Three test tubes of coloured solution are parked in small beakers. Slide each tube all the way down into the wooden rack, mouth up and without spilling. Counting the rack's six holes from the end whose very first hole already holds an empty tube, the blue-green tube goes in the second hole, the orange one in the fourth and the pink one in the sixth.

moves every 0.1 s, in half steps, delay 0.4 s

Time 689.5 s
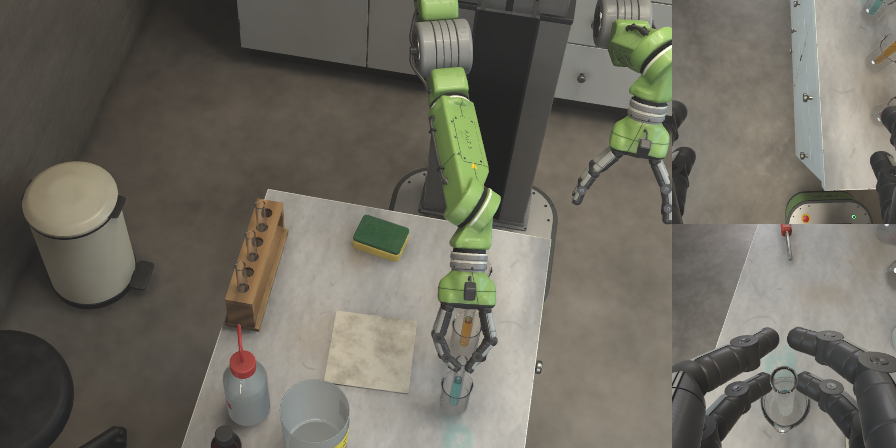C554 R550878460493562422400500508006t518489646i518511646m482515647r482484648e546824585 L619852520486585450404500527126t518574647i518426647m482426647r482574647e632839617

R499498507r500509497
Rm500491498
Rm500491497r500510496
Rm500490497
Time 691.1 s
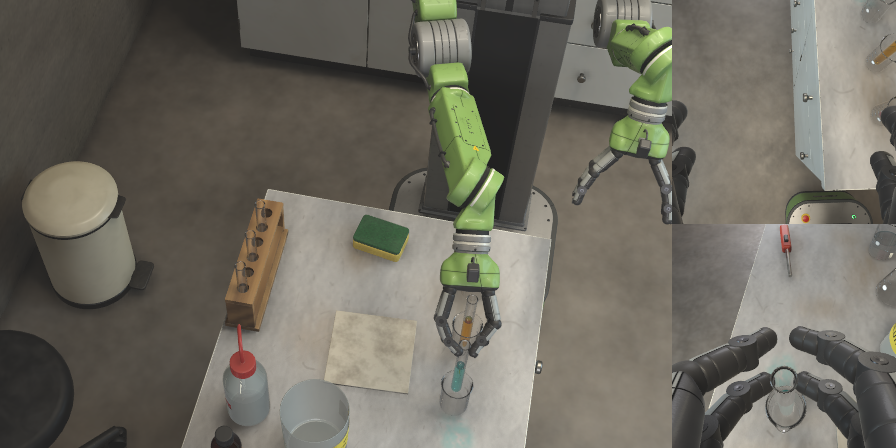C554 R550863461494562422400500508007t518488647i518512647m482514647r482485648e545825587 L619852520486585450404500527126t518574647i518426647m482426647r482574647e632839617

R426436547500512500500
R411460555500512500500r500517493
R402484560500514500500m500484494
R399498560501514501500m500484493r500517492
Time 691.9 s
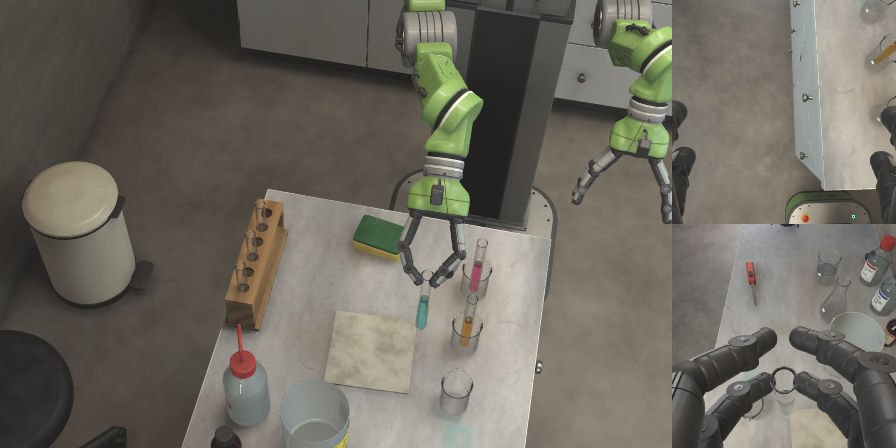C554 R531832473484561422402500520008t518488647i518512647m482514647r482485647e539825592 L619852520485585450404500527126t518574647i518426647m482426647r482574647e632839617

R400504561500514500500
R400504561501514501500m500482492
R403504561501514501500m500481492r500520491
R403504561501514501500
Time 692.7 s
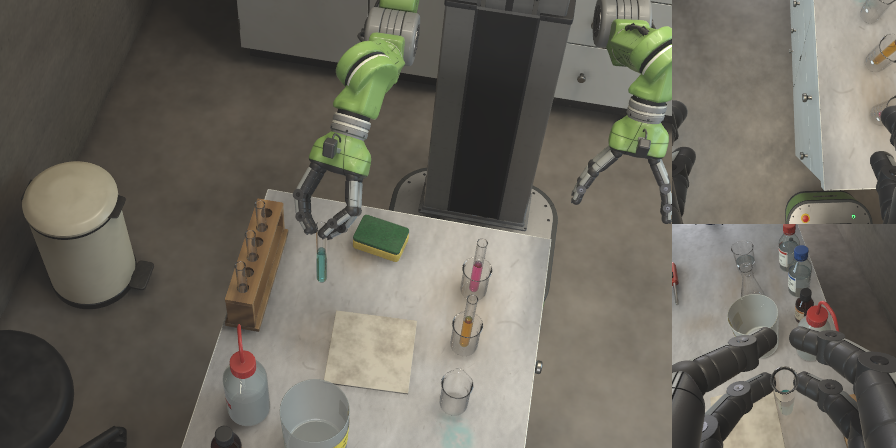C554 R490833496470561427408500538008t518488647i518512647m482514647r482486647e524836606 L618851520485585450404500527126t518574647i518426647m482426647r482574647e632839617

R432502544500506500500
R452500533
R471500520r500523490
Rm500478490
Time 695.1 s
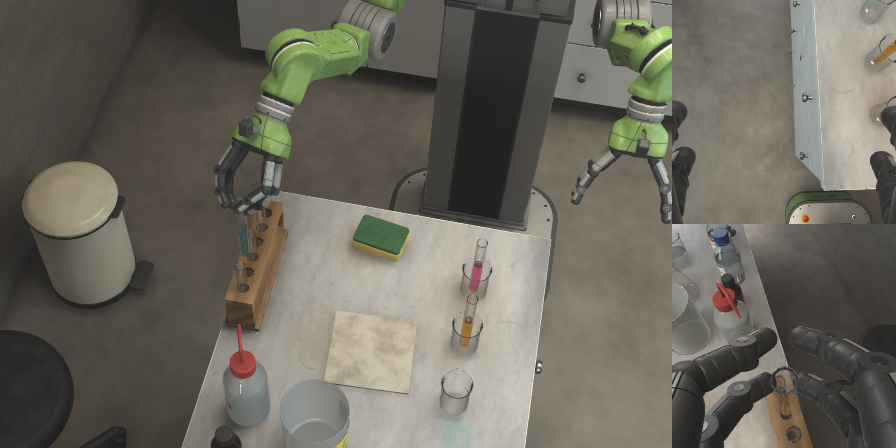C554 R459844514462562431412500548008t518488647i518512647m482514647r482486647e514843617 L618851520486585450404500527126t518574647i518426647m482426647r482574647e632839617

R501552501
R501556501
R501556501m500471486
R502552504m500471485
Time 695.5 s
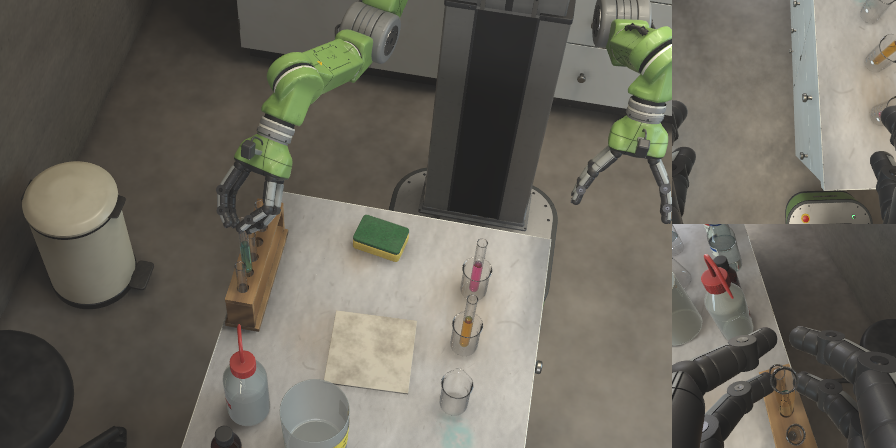C554 R459856514462562431412500548008t518488647i518512647m482514647r482486647e516848620 L618851520486585450404500527126t518574647i518426647m482426647r482574647e632839617

R502546504r500530484
R500534503m500471485
R501524501m500470485
R501510501
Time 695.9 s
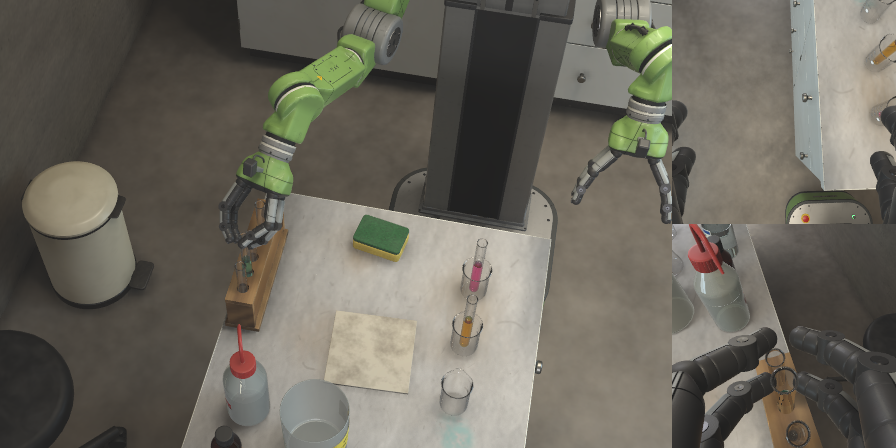C554 R459868514462562431412500548008t518488647i518512647m482514647r482486647e517851623 L618851520486585450404500527126t518574647i518426647m482426647r482574647e632839617

Rr500531483
Rm500470484
hold
Rm500469484
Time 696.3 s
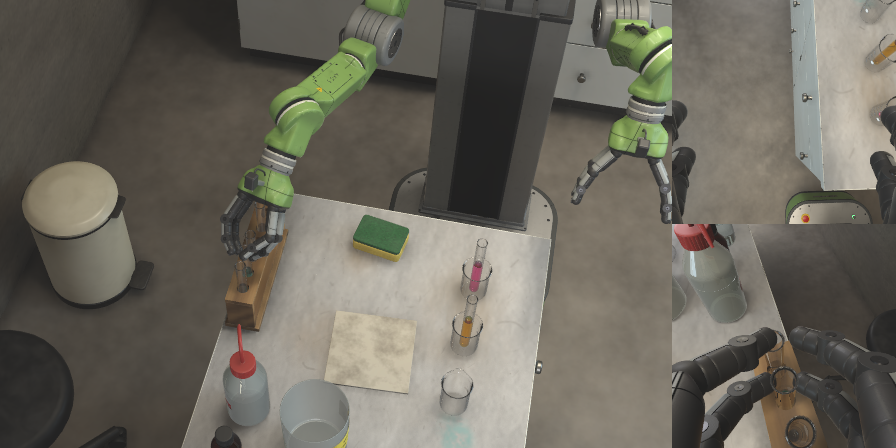C554 R459876514462562431412500548008t518488647i518512647m482514647r482486647e518853624 L618851520486585450404500527126t518574647i518426647m482426647r482574647e632839617

Rr500532483
Rt500494500i500506500m500474485r500526484
R500500503500498500500t500489500i500511500m500481487r500520486
R500490503t500484500i500516500m500488489r500513488
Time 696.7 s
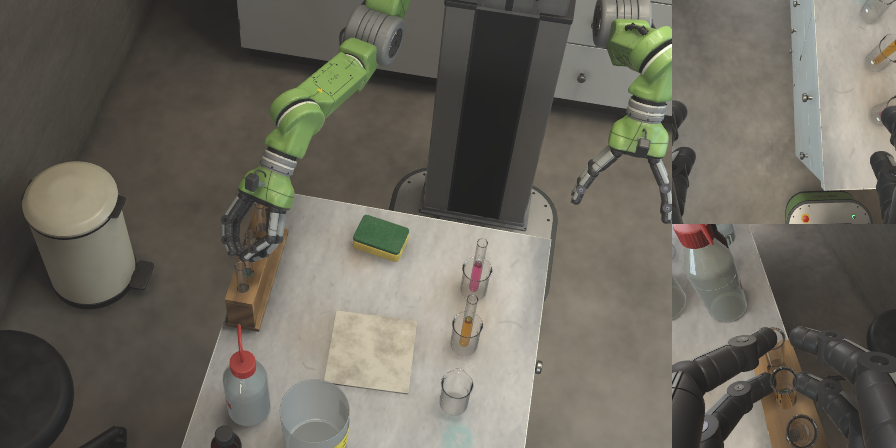C554 R459876514462562431412500548008t518488647i518512647m482514647r482486647e518853624 L618851521486585450404500527126t518574647i518426647m482426647r482574647e632839617

R500472503500500500500t500482500i500518500m500497493r500505492
R503448500t500482500i500519500m500506497r500496496
R508426500t500483500i500519500m500515500r500486500
R532424494501498501500m500520502r500480502
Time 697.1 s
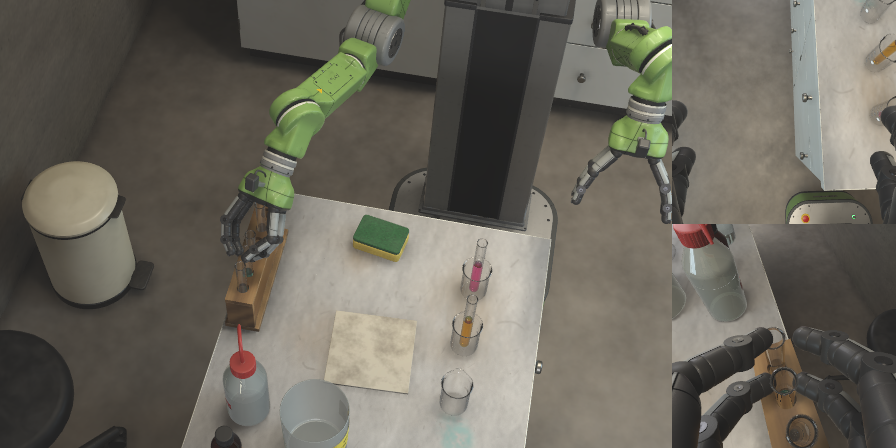C554 R459876514463562431412500547017t518483647i518516647m482514646r482486646e518853624 L618851520486585450404500527126t518574647i518426647m482426647r482574647e632839617

R563440486503494500500m500523504r500477505
R589468478504488498500m500518504r500481505
R603486474505486497500t500499500m500512503r500487503
R609500471507484498500
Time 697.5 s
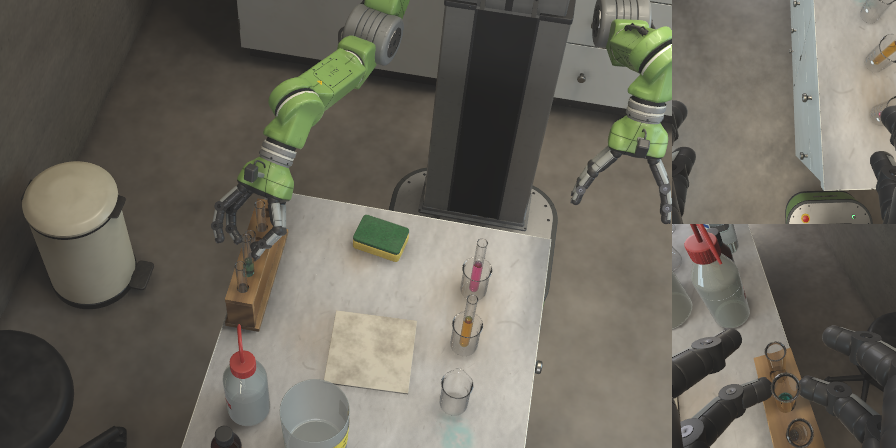C554 R460868514463562431412500547060t518461647i518537647m482519641r482482641e518851623 L618851520486585450404500527126t518574647i518426647m482426647r482574647e632839617

R607502472507484498500
R607502472507484498500
R606500474505482497500
R607502472505482497500
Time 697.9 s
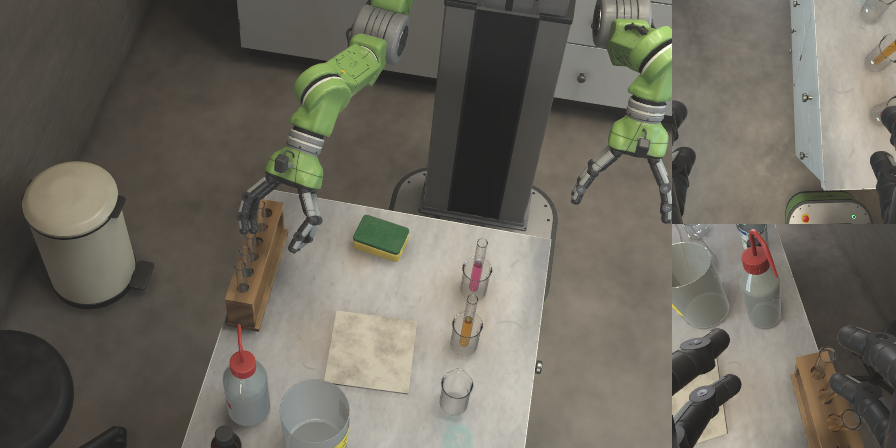C554 R476860510468564431409499541073t518456647i518545647m482543646r482458646e522849620 L618851521486585450404500527126t518574647i518426647m482426647r482574647e632839617

R609502474505482497500
R609502474507482498500
R606502474507482498500
R606502474508482497500
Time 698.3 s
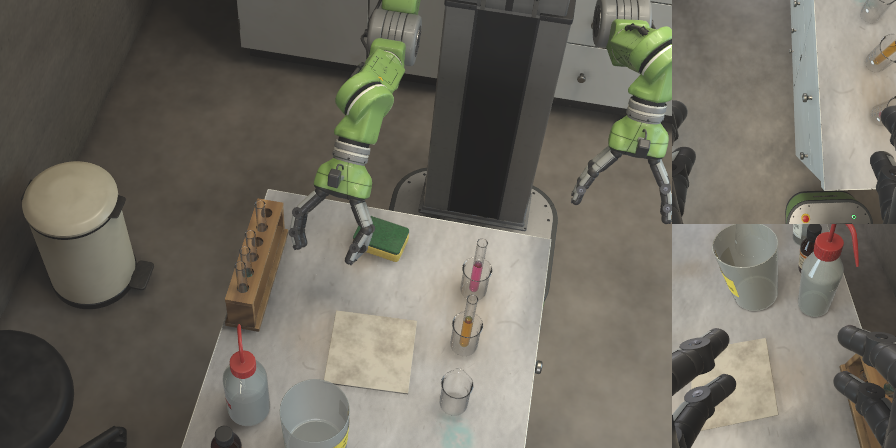C554 R498860504476568431405498531073t518455647i518545647m482545647r482455646e528848617 L618852520486585450404500527126t518574647i518426647m482426647r482574647e632839617

R607500472507482495500
R606500474505484497500
R608502475504486498500
R601508477503488497500
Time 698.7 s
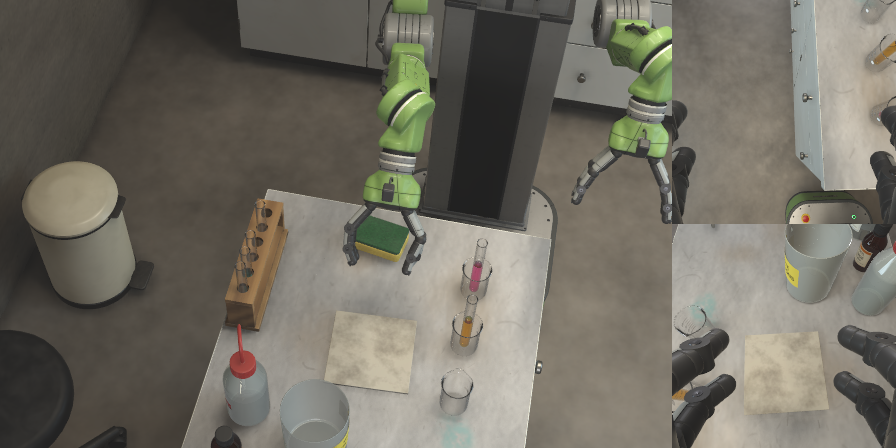C554 R520861498485571432402498519073t518455647i518545647m482545647r482455646e534846613 L618851520486585450404500527126t518574647i518426647m482426647r482574647e632839617

R588516479503490497500
R562526488501494499500
R532532494
R510528501
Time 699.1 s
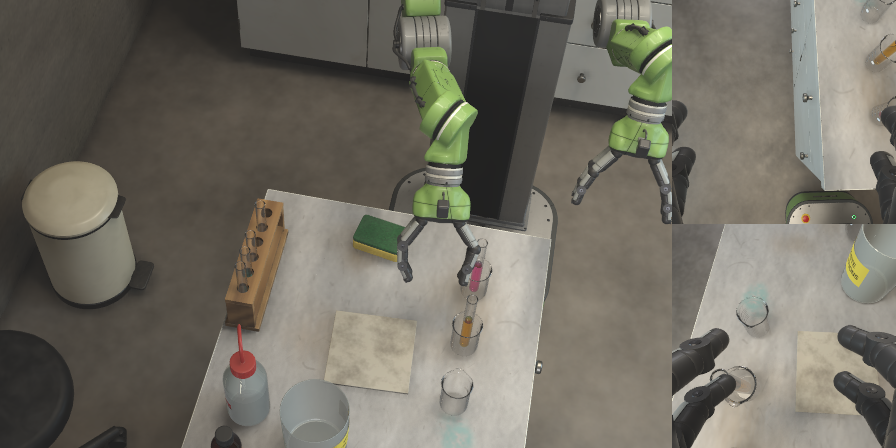C554 R543862492494575434400499508073t518455647i518545647m482545647r482455646e541841607 L618852520486585450404500527126t518574647i518426647m482426647r482574647e632839617

hold
hold
hold
hold
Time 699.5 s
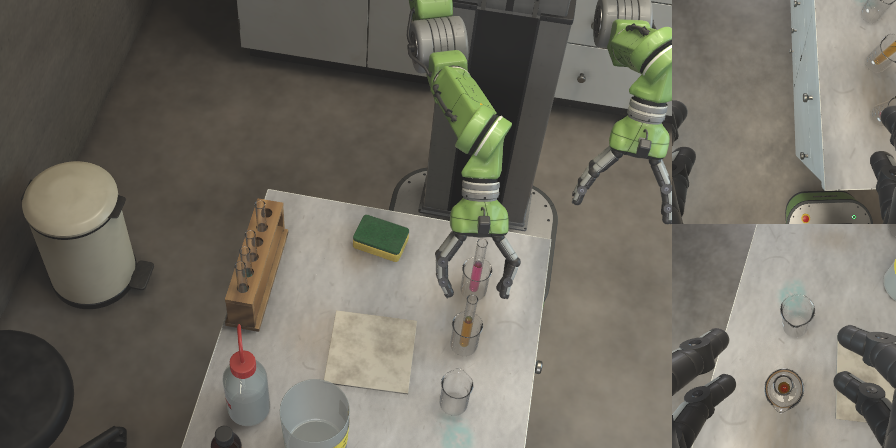C554 R557867489497576435400499503073t518455647i518545647m482545647r482455646e546840604 L619852520486585450404500527126t518574647i518426647m482426647r482574647e632839617

hold
hold
R496500502
hold
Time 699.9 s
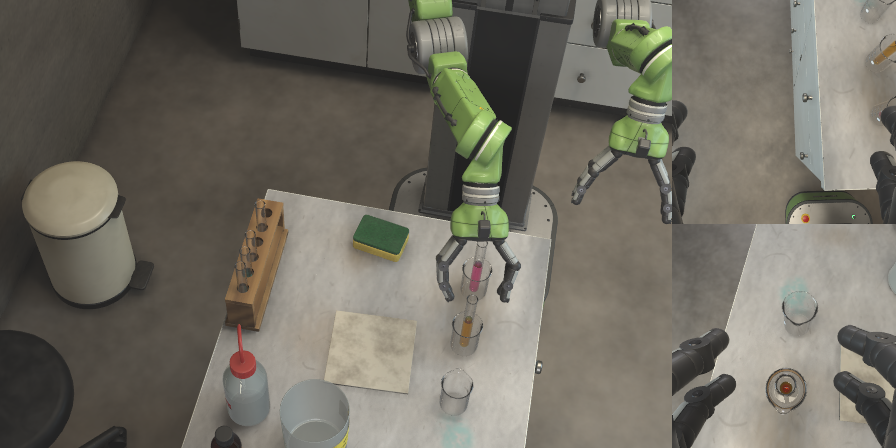C554 R557869489498576435400500503073t518455647i518545647m482545647r482455646e546841604 L619851520486585450404500527126t518574647i518426647m482426647r482574647e632839617

hold
R499496504500498500500
hold
R499500501t500503500i500497500m500497500r500503500
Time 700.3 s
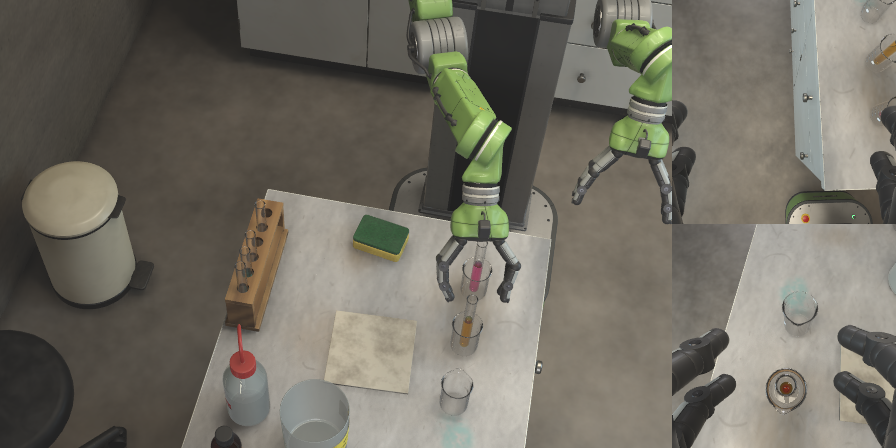C554 R557869489498576435400500503073t518455647i518545647m482545647r482455646e546841604 L619852520486585450404500527126t518574647i518426647m482426647r482574647e632839617

R499514501t500508500i500492500m500492500r500509500
R500528503t500512500i500488500m500488500r500512500
R499536504t500512500i500488500m500488500r500512500
R499536504t500512500i500488500m500488500r500512500
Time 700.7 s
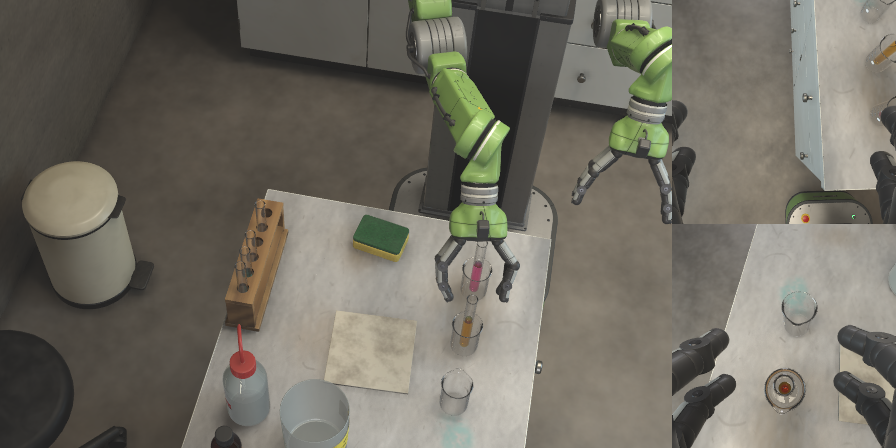C554 R556869489498576435400500502073t518455647i518545647m482545647r482455646e546841604 L619852520486585450404500527126t518574647i518426647m482426647r482574647e632839617

R499526504t500512500i500488500m500488500r500512500
R500516503t500513500i500487500m500488500r500512500
R500506503t500513500i500487500m500488500r500512500
Rt500508500i500488500m500488500r500512500
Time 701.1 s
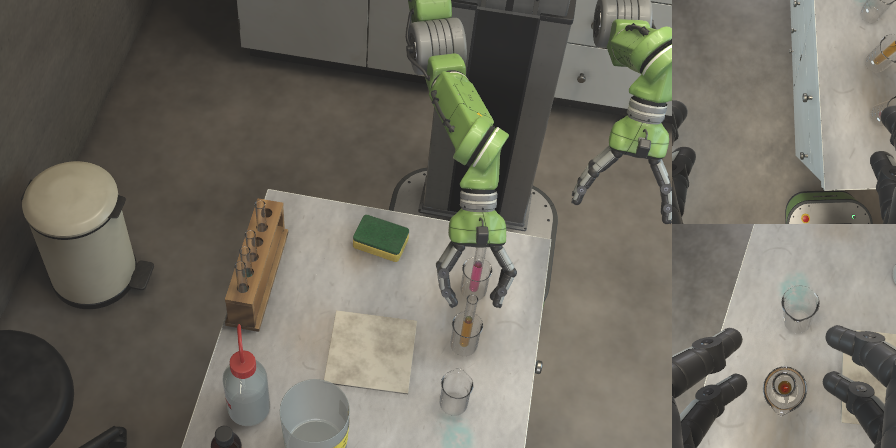C554 R557874489498576435400500502053t518466647i518535647m482535647r482466646e546842605 L619852520486585450404500527126t518574647i518426647m482426647r482574647e632839617

Rt500506500i500494500m500495500r500505500
Ri500495500m500494500r500505500
Rt500503499i500496499m500496499r500503499
Rt500504498i500493497m500492497r500507497
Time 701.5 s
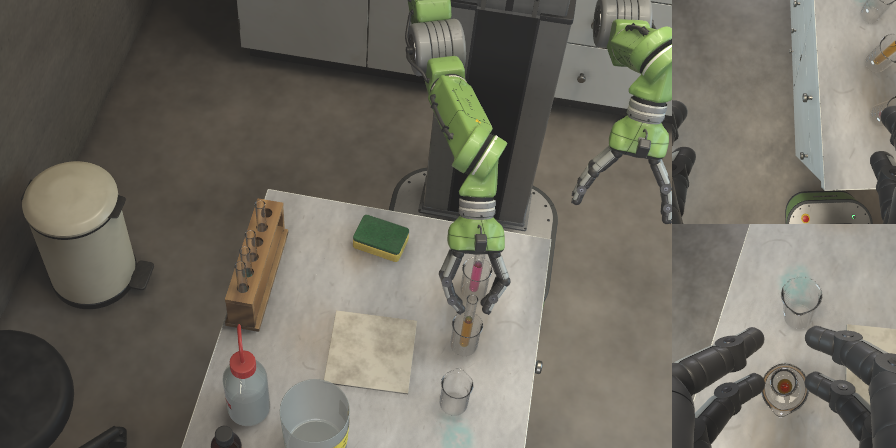C554 R557878489498576435400500502023t518481647i518521647m482521647r482479646e546843605 L619852520486585450404500527126t518574647i518426647m482426647r482574647e632839617

Rt500501500i500499500m500496499r500504500
Rm500496499r500505499
Rm500496499r500505500
Rm500495499r500506499
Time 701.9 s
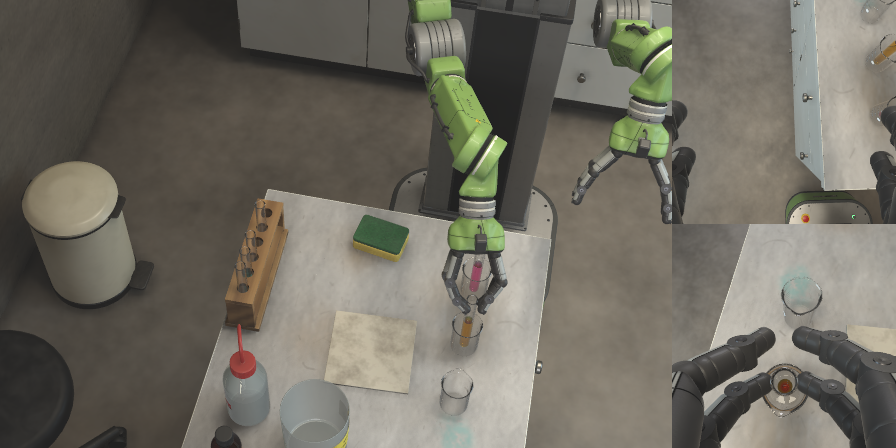C554 R557878489498576435400500502010t518487647i518513647m482516647r482484647e546843605 L619852520486585450404500527126t518574647i518426647m482426647r482574647e632839617

Rm500494499r500507499
Rm500493499r500507498
Rm500492498r500507498
R499482504r500508497
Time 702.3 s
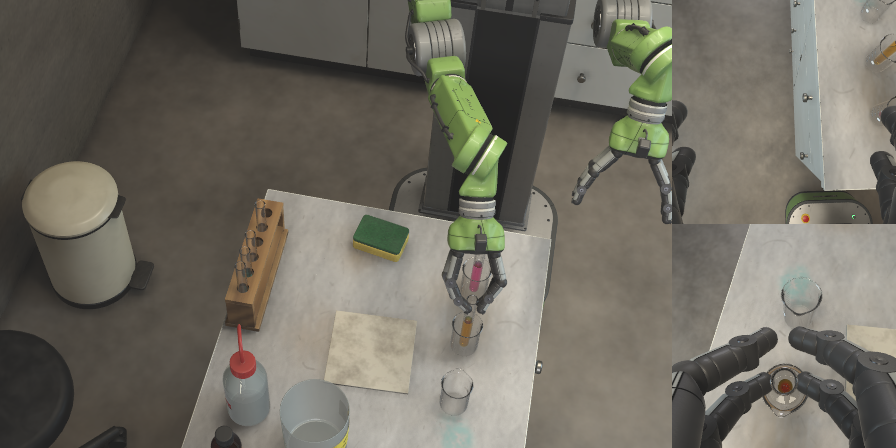C554 R557878489498576435400500502007t518488647i518511647m482515647r482485647e546843605 L619852520486585450404500527126t518574647i518426647m482426647r482574647e632839617

R499462504m500491497
R499434501r500509497
R499416501m500490496r500509496
R499398501500502500500
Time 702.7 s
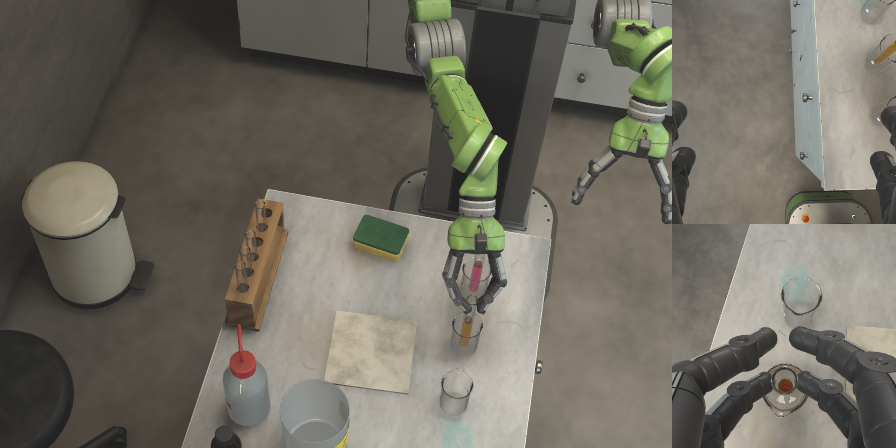C554 R557878489498576435400500502007t518488647i518512647m482515648r482485648e546843605 L619852520486585450404500527126t518574647i518426647m482426647r482574647e632839617

R497392503500504500500m500489496r500510496e505462473
R492388506500506500500m500489496r500511496e504458471
R482392511500510500500e503458473
R459400519500512500500m500488495r500512495
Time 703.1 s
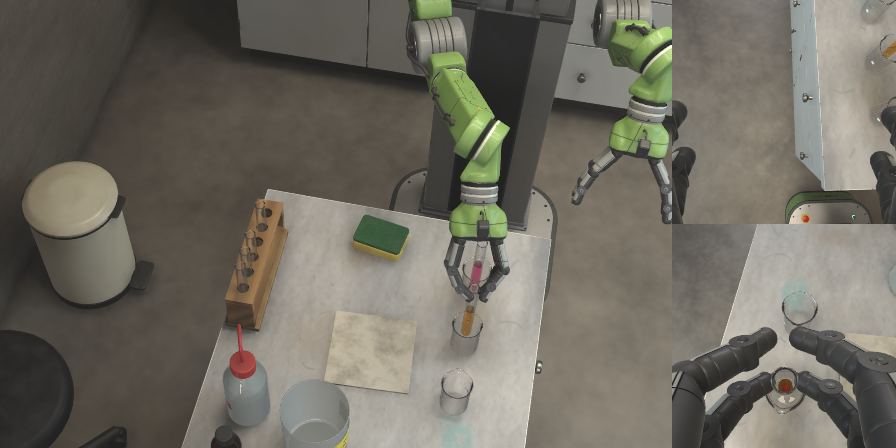C554 R557867489498576434400500502007t518488647i518512647m482515648r482485648e546840604 L619852520486585450404500527126t518574647i518426647m482426647r482574647e632839617

R437420529501514501500
R417444539501514501500m500487495r500513495
R404470545501514499500m500487495
R398492548501516499500r500514495
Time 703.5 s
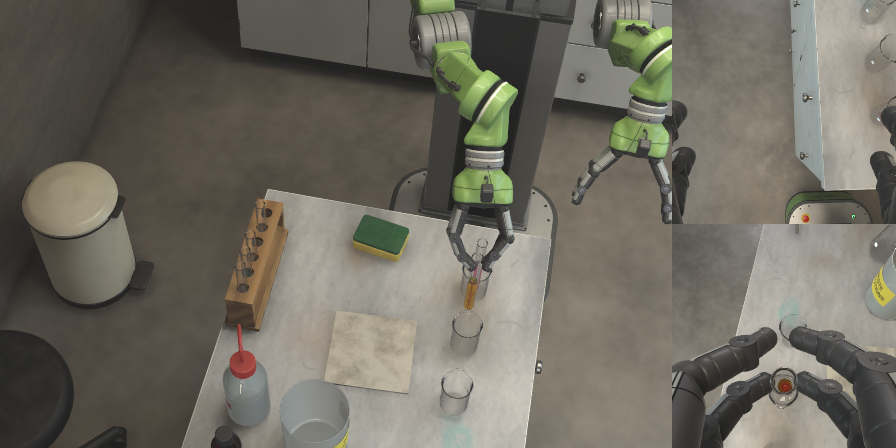C554 R555845490496575434400500506007t518488647i518512647m482515648r482485648e547832599 L619851520486585450404500527126t518574647i518426647m482426647r482574647e632839617

R395500549500516500500m500486494r500514494
R397504547501518501500r500515494
R397504547501518501500
R398502548501518501500m500485494
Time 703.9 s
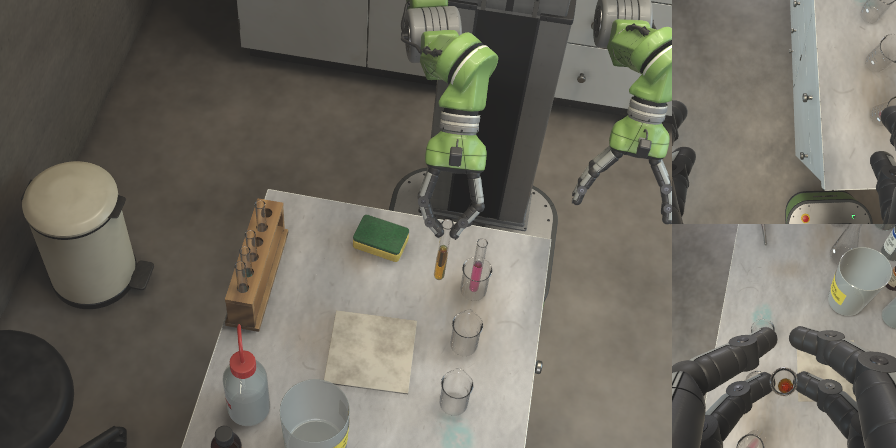C554 R540833496490575435401500516007t518488647i518512647m482514647r482485647e542830600 L619852520485585450404500527126t518574647i518426647m482426647r482574647e632839617

R398504548501516501500r500516493
R398504548500516500500
R398504548500516500500r500517493
R399502547501516501500m500484493
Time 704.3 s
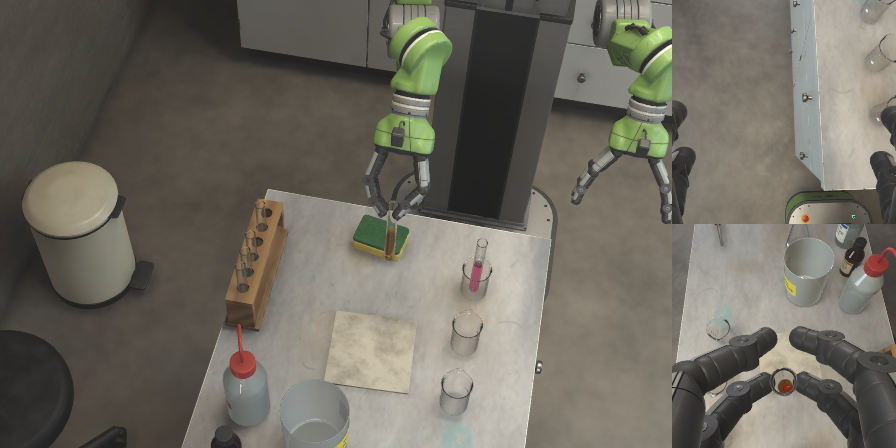C554 R519833506482575437404500527007t518488647i518512647m482514647r482485647e534834606 L618851520485585450404500527126t518574647i518426647m482426647r482574647e632839617

R399502547501514501500r500518493
R399504547501514501500m500483493r500518492
R402502547500512500500
R409500545500512500500r500519492
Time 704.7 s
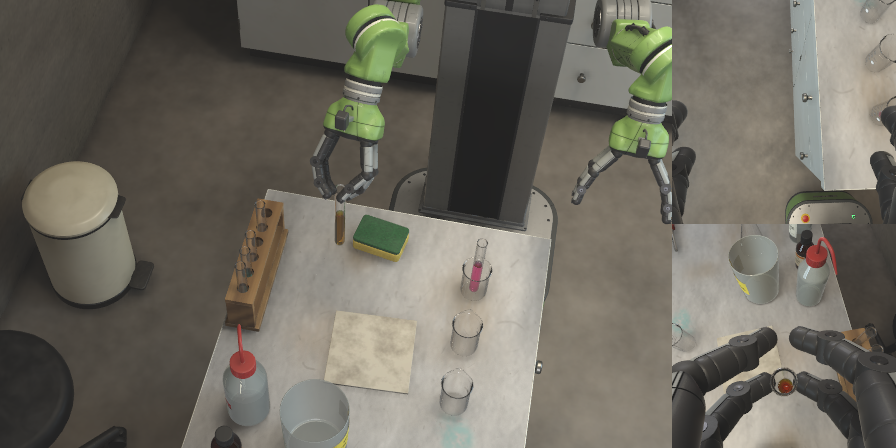C554 R497834515476575439407501538007t518488647i518512647m482514647r482485647e526836611 L618851520485585450404500527126t518574647i518426647m482426647r482574647e632839617

R420500539500508500500
R439500529m500482492r500520491
R460500521
R481500512m500481492
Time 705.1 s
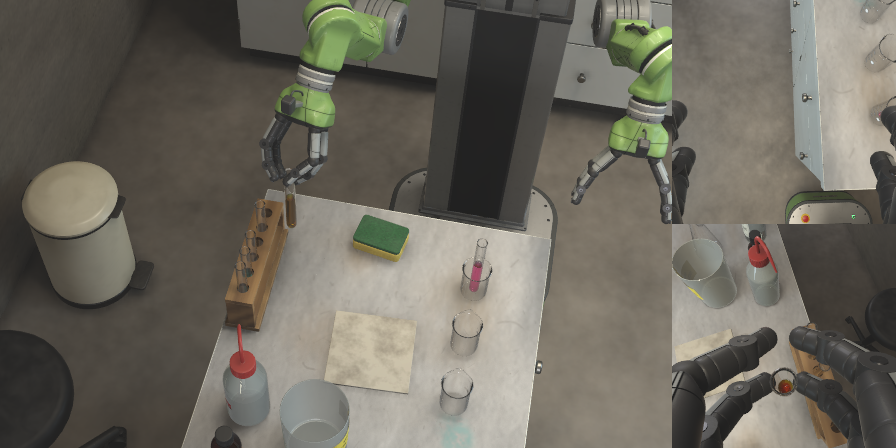C554 R477835524470576442411500546007t518488647i518512647m482514647r482486647e518837615 L618851520486585450404500527126t518574647i518426647m482426647r482574647e632839617

Rr500521491
hold
hold
Rm500480491r500522490
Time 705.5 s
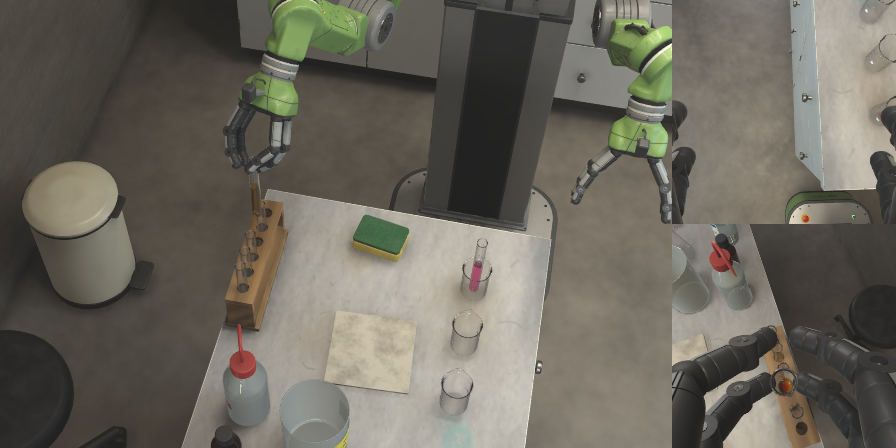C554 R463835530468576443413500549007t518488647i518512647m482514647r482486647e513837617 L618851521486585450404500527126t518574647i518426647m482426647r482574647e632839617

hold
R503498503m500479491
Rr500523490
R503498503
